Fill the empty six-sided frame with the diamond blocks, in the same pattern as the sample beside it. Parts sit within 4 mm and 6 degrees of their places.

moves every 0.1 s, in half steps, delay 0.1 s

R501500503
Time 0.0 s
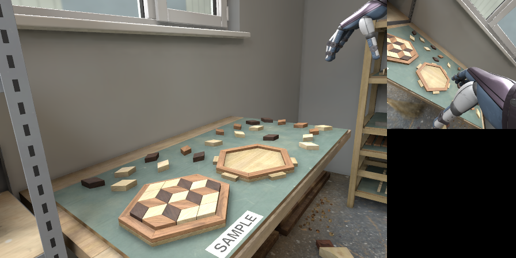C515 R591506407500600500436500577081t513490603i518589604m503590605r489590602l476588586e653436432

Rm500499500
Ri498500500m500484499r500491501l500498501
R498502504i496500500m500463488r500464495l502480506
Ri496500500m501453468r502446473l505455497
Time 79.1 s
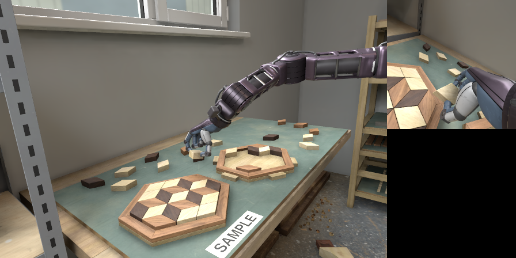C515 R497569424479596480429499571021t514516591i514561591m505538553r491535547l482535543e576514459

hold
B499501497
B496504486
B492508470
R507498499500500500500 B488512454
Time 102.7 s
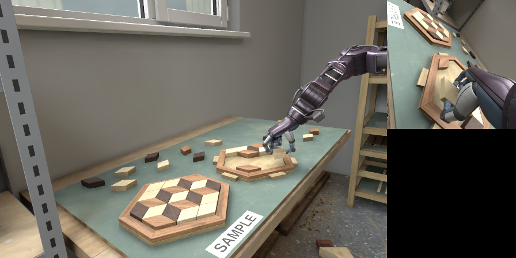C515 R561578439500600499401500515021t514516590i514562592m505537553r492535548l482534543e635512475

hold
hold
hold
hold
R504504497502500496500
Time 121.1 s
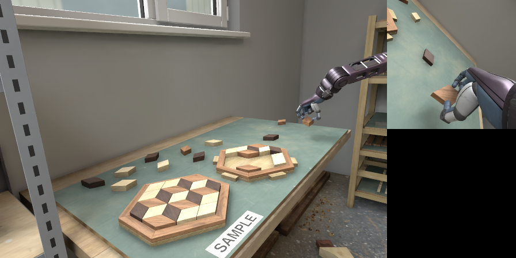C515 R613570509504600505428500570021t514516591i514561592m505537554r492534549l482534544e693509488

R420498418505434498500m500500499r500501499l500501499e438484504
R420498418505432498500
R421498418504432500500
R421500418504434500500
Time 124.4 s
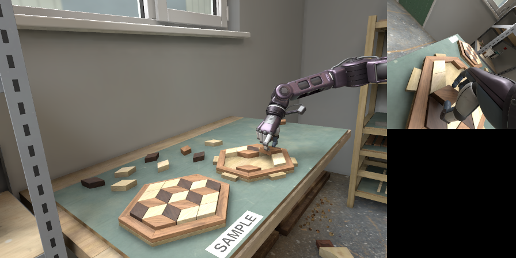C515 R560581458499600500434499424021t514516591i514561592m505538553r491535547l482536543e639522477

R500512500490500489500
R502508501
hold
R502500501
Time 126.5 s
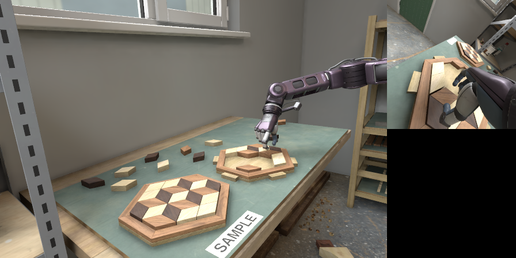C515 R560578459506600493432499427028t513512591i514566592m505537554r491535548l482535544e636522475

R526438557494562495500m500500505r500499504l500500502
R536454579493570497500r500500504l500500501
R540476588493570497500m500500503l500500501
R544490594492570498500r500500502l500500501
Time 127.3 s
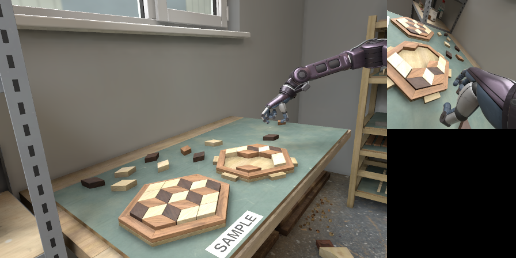C515 R574566488497598480400499508027t513513590i513567591m505537562r491534555l482533548e661506487

R547498593492572503500l500500501
R545498592492570503500l500500501e539496505
R545498592493570506500e537510506
R545500592493572506500e531516506
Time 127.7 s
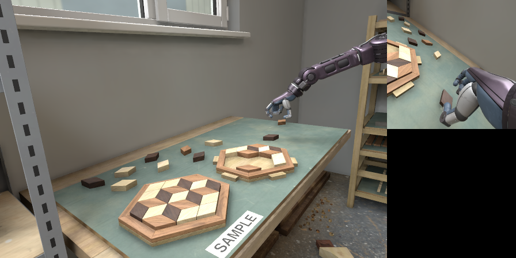C515 R582566508485597479416499554027t513513590i513567591m505537562r491534556l482533549e670503488

R546500590495572506500e522514504
R543498591497572507500
R543498591497570507500
R543498591497570507500
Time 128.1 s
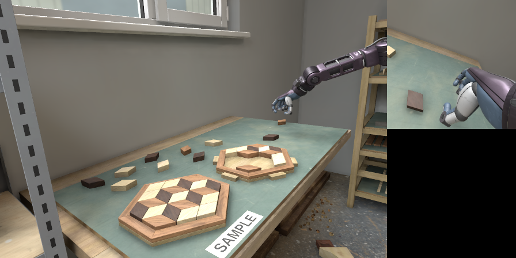C515 R591566527472595485453499588027t513513590i513567591m505537562r491534556l482533549e675505489

R544500589498570508500
R543504587500572509500e471510500
R537508580500570509500e462510495
R530516563501562507500
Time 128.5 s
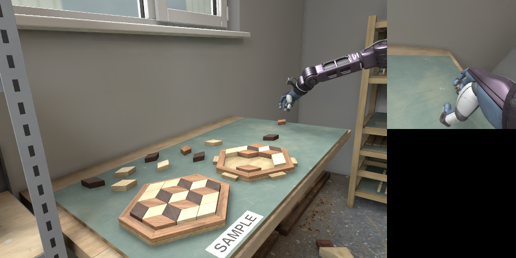C515 R600566546462593500500500600027t513513590i513567591m505537562r491534556l482533549e673507489

R521524545502554505500
R511522523503538504500
R503516508503522504500
R501506498502510501500
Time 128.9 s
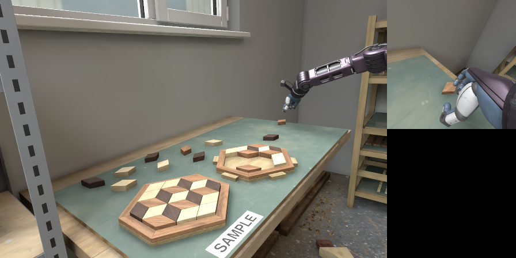C515 R605570557461591515536500593027t513513590i513567591m505537562r491534556l482533549e665511488

R502502496500504500500
hold
hold
R499498497
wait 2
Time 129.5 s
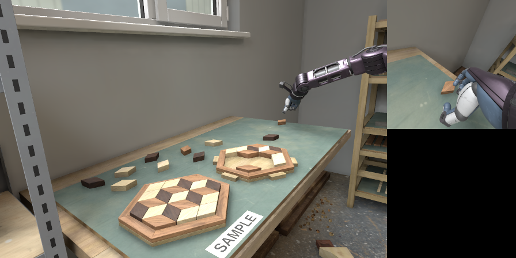C515 R605571558461591517541500591027t513513590i513567591m505537562r491534556l482533549e663512488

hold
hold
R500496496
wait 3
B502501503
B506504510
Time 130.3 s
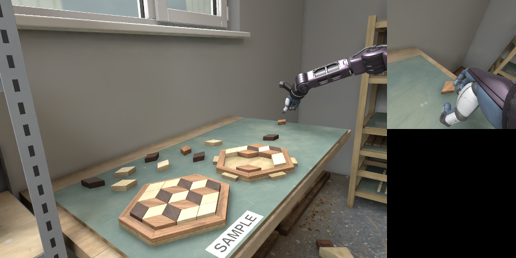C515 R605571558461591517541500591027t513513590i513567591m505537562r491534556l482533549e663512488

B512509522
B519515534
B525520545
B530525555
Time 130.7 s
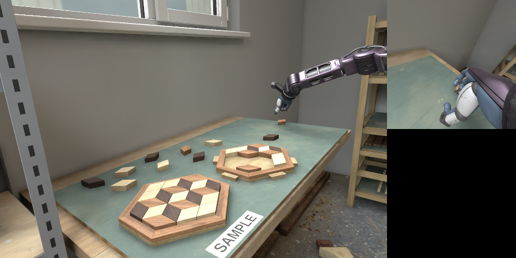C515 R590571554460590515535500594027t513513590i513567591m505537562r491534556l482533549e651512487

B535529564
B539532571
B544536577
B543537579
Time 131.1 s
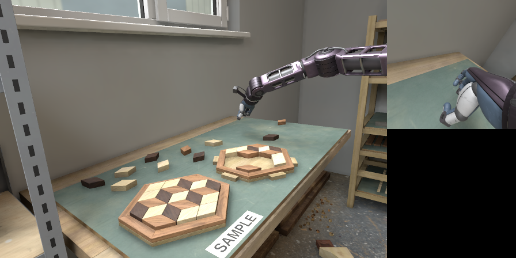C515 R538571534459591508518500598027t513513590i513567591m505537562r491534556l482533549e613512481

B542537580
B543537582
B542536580
B541535576
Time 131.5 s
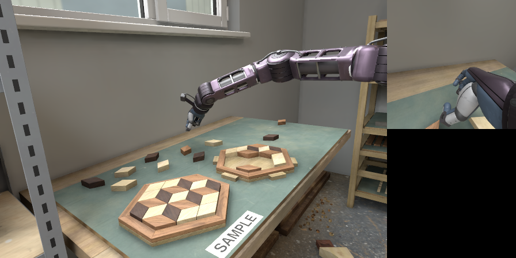C515 R481571497458591498495500600027t513513590i513567591m505537562r491534556l482533549e565512461

B538532571
B534528564
B529524555
B525521546
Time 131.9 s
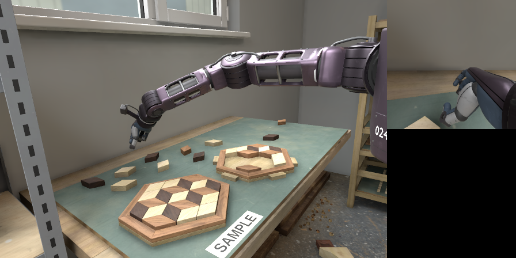C515 R437571453459591489474500597027t513513590i513567591m505537562r491534556l482533549e527512436

B520516535
B513510524
B507505512
hold
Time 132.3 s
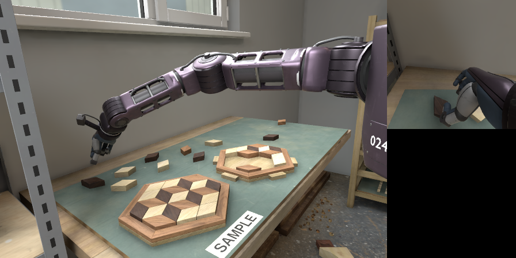C515 R418571426461591485464500593027t513513590i513567591m505537562r491534556l482533549e510512419

hold
hold
hold
R501508498
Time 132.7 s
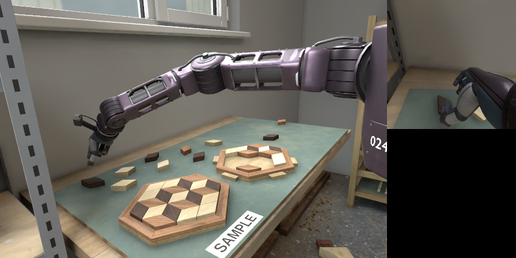C515 R418571426460591485464500593027t513513590i513567591m505537562r491534556l482533549e509512418

R504518500
R504532502
R503540499
R503534499
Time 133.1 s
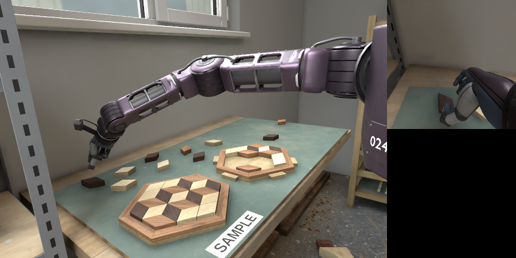C515 R418575426461591485464500593027t513513590i513567591m505537562r491534556l482533549e509514418

R502520496
R503506499
hold
hold
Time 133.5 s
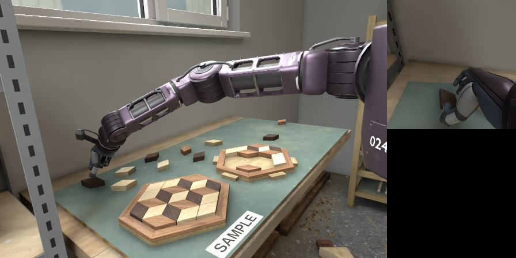C515 R418580426460591485463500593027t513513590i513567591m505537562r491534556l482533549e508517416

hold
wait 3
R501506498500498500500
R501514498500496500500
R501524498
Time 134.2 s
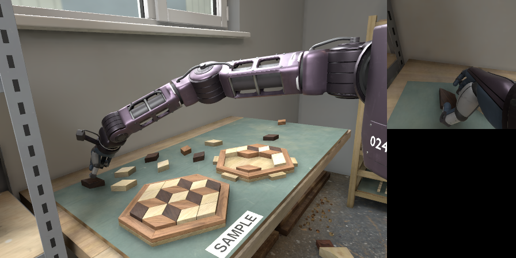C515 R418581426461591484463500593027t513513590i513567591m505537562r491534556l482533549e508517416

R501528498
R503524499
R501514498
R503506499
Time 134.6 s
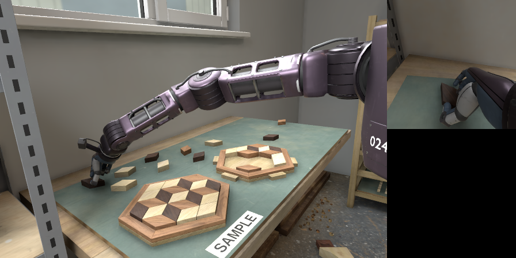C515 R418586426461591484462500592027t513513590i513567591m505537562r491534556l482533549e507521414

hold
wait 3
Rt501504500i501495500
hold
Rt501504500i501495500
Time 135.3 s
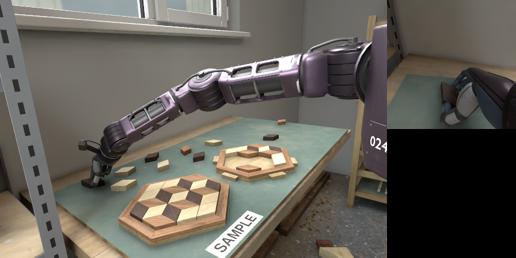C515 R418587426461591484462500592026t513513590i513566591m505537562r491534556l482533549e507522414

Rt500501500i499500500
Ri500498499
Rt500503499i501495498m500500498r500500498l501500499
Rt500505499i501493498m500500497l501500498
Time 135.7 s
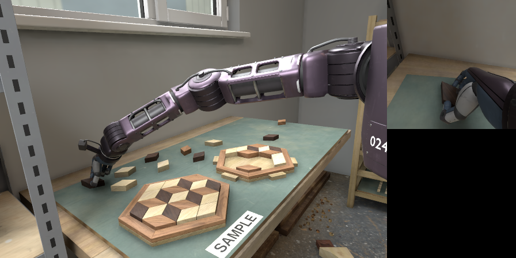C515 R418587426461591484462500592022t514515591i513563591m505537562r491534556l482533549e507522414

Rr500500497
R503490499t500507499i501493499m500500497l500500498
R503478499r500500498l500500498
R503462499500492500500i501492498m500500497r500500498
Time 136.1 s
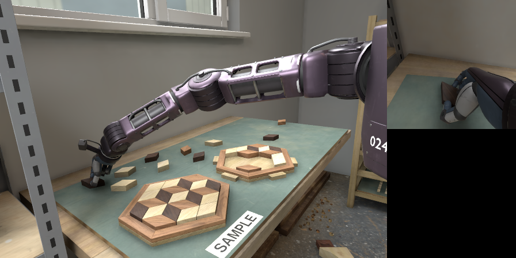C515 R418587426461591484462500592021t513516591i514561591m505537559r492534553l482533547e507522414

R504450497500478500500t501508498r500500498l500500498
R510436498500460500500e530456549
R523422498500444500500m500500498r500500498l500501498e547450569
R544418496499434502500e566454580
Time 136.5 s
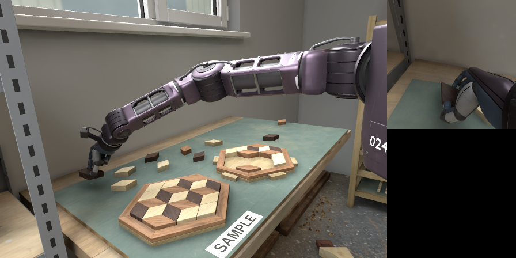C515 R418577426464591479449500586021t514516591i514561591m505537556r492534551l482533545e511515421

R566430491499430502500m500500498r500501498
R583454488499430502500
R593476486498428499500
R596490484498428499500t500508497i501493498m500501499r500501499l500501499
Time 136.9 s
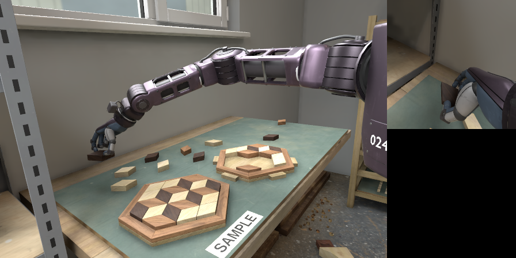C515 R430564424477591464416500554021t514516591i514561591m505537554r492534549l482534544e525509437

R599496483498428499500
R599498483498430499500
R599498483497430501500
R597498482497430501500r500501499
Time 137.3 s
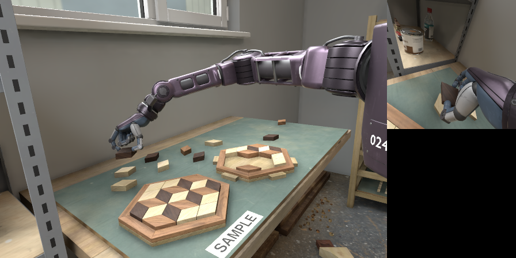C515 R450563421497590457400500508021t514516591i514561592m505538553r492535548l482535543e540511446

R597500482498428499500
R595500481499428497500
R596500479499428497500
R598500480499430497500
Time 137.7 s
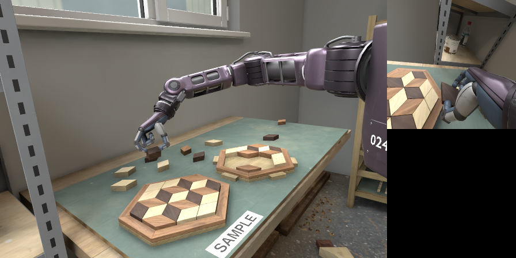C515 R470563418517590460408499460021t514516591i514561592m505538553r492536547l482535543e548513450

R600500481499430497500
R598502480499428497500
R594508480499428497500
R579514482499434497500
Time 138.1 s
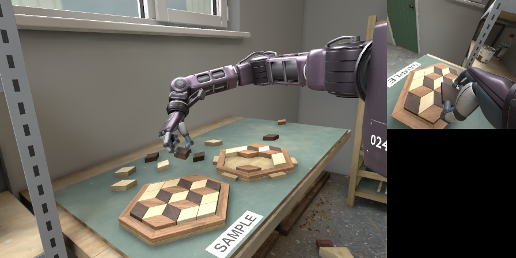C515 R490563415534590472437499422021t514516591i514561592m505538553r492536547l482535543e553513451

R561520484499444497500
R541522488499456497500
R521520492499470497500
R508514497501484498500
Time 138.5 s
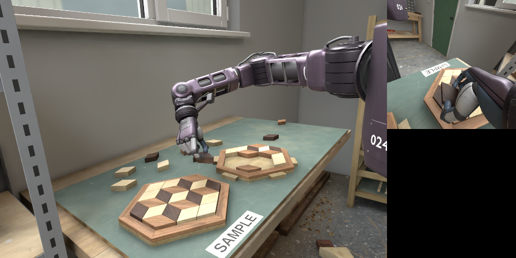C515 R503567412542590487473499404021t514516591i514561592m505538553r492536547l482535543e552514451

R503506499501492498500e490498498
hold
R501498498
hold
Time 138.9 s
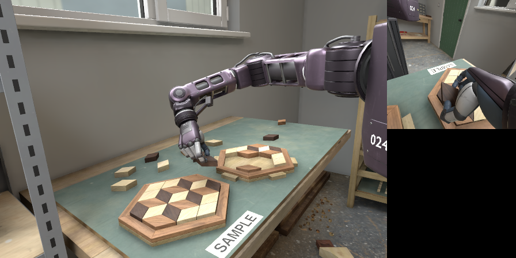C515 R504568412544589490480499402021t514516591i514561592m505538553r492536547l482535543e550513450

Re499498502
Re499498502 B500500494
Re499498502 B500500482
Re501498503 B500500467
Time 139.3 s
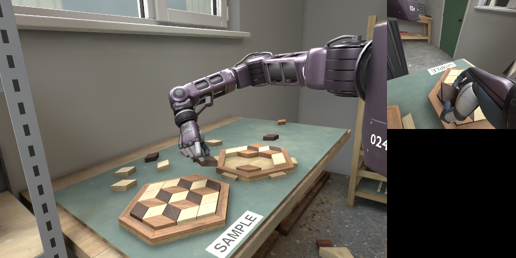C515 R504569413544589490480499402021t514516591i514561592m505538553r492536547l482535543e550513450

B500500453
B500500440
B500500432
B500500427
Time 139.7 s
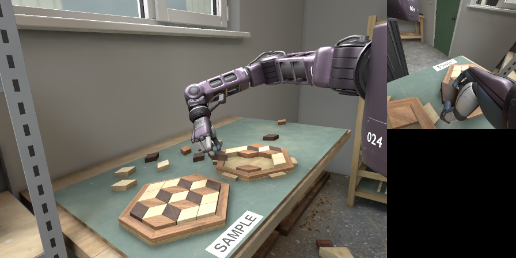C515 R515569424543589485468499405021t514516591i514561592m505538553r492536547l482535543e564513455

B500500425
B500500425
B500500430
B500500437
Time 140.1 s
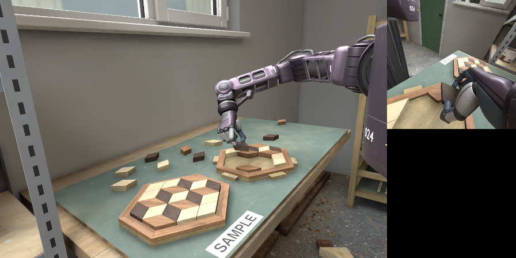C515 R534569440538589476448499414021t514516591i514561592m505538553r492536547l482535543e590513460

B500500449
B500500462
B500500476
hold
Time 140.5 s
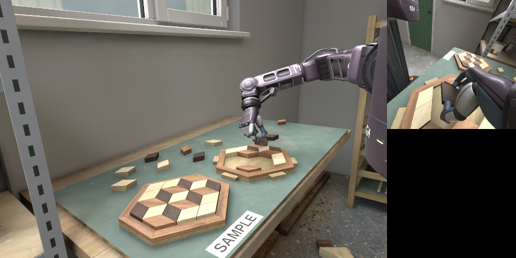C515 R551568448534589470435499424021t514516591i514561592m505538553r492536547l482535543e609513460

hold
hold
hold
hold
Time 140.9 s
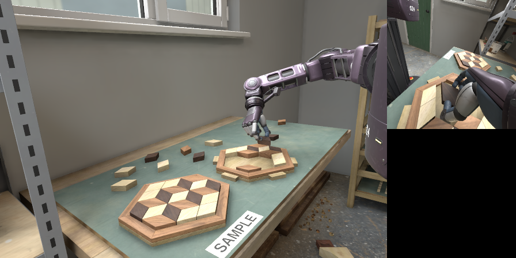C515 R552569449534589470434499425021t514516591i514561592m505538553r492536547l482535543e610513459

R503508499
R506518501
R506532501
R506542501
